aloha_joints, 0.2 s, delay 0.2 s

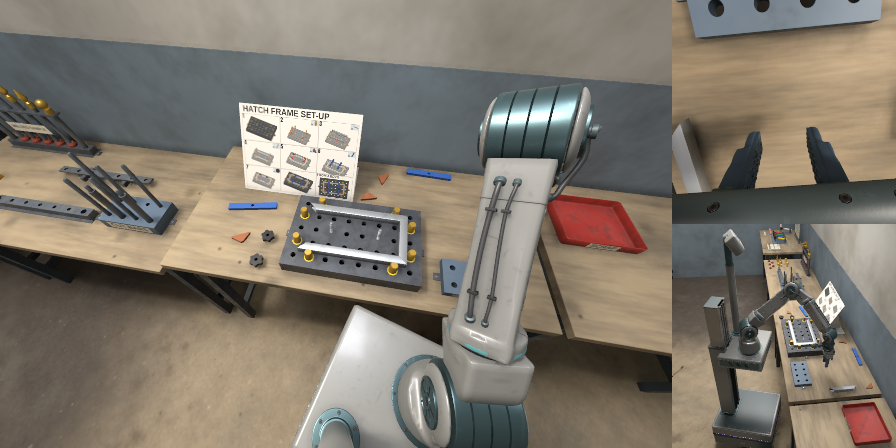R joints -23 42 -38 102 34 49 -48, 575 -45 104, -1 0 -100, -28 96 0, 41. Torso joints 546. Base. Head 26 56. Camera -13 182 725, 50 25 -83, 44 -90 0
[-0.397, 0.739, -0.671, 1.772, 0.590, 0.849, -0.839, 0.38, 0.546, 0.000, 0.000, 0.000, 0.461, 0.976]

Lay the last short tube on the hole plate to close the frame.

[-0.136, 0.950, -0.636, 1.397, 0.611, 0.996, -0.920, 0.38, 0.545, 0.000, 0.000, 0.000, 0.460, 0.976]
